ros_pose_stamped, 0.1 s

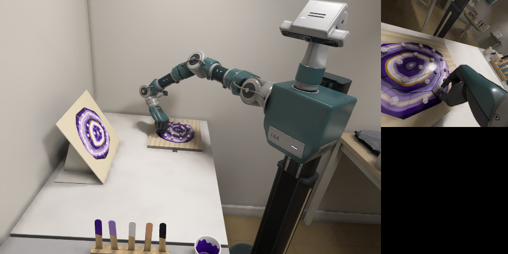R 173 -633 836, 0 -1 -100, -17 99 -1, 1, tips 16 35 124, 16 57 125, 7 45 63, -11 43 56, -22 42 51. Base. Camera 805 391 1512, -55 -69 -47, -81 58 10
pose: {position: {x: 0.1729, y: -0.6327, z: 0.8356}, orientation: {x: 0.084, y: -0.996, z: 0.003, w: 0.001}}
gripper: {position: 0.0015}
thumb: {thumb_x: 0.0159, thumb_y: 0.0346, thumb_z: 0.1237}
index: {index_x: 0.0162, index_y: 0.0570, index_z: 0.1253}
middle: {middle_x: 0.0066, middle_y: 0.0451, middle_z: 0.0626}
ring: {ring_x: -0.0105, ring_y: 0.0426, ring_z: 0.0559}
little: {little_x: -0.0221, little_y: 0.0420, little_z: 0.0510}
base: {forward: 0.0000, left: 0.0000, turn_left: 0.000}

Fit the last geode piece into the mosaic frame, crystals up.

pose: {position: {x: 0.1727, y: -0.6321, z: 0.8318}, orientation: {x: 0.084, y: -0.996, z: 0.003, w: 0.001}}
gripper: {position: 0.0000}
thumb: {thumb_x: 0.0173, thumb_y: 0.0462, thumb_z: 0.1199}
index: {index_x: 0.0180, index_y: 0.0469, index_z: 0.1221}
middle: {middle_x: 0.0066, middle_y: 0.0450, middle_z: 0.0625}
ring: {ring_x: -0.0107, ring_y: 0.0428, ring_z: 0.0556}
little: {little_x: -0.0214, little_y: 0.0412, little_z: 0.0509}
base: {forward: 0.0000, left: -0.0001, turn_left: 0.000}
